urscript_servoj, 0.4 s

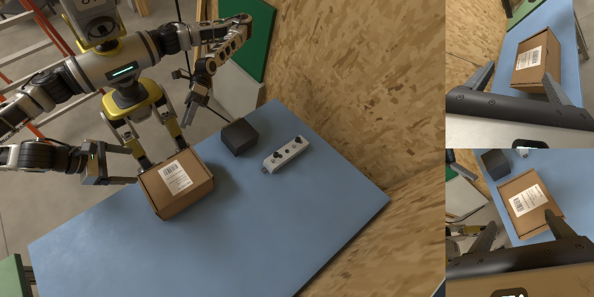R joints 102 62 -84 109 -59 63 -28, 446 -137 1089, 20 68 -71, 96 -27 0, 90. L joints 94 70 -89 138 -112 27 -33, 405 76 1080, 53 -77 -36, -57 0 -82, 90. Torso joints 379. Base. Camera 829 -76 1656, -41 29 -86, 59 81 -1
servoj([1.7719, 1.0769, -1.4707, 1.8950, -1.0347, 1.0915, -0.4966]) # right
rq_move(47) # right
servoj([1.6465, 1.2226, -1.5513, 2.4093, -1.9502, 0.4658, -0.5781]) # left
rq_move(46) # left
set_torso([0.379])
set_base([0.000, 0.000, 0.0000])

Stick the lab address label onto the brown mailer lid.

halt
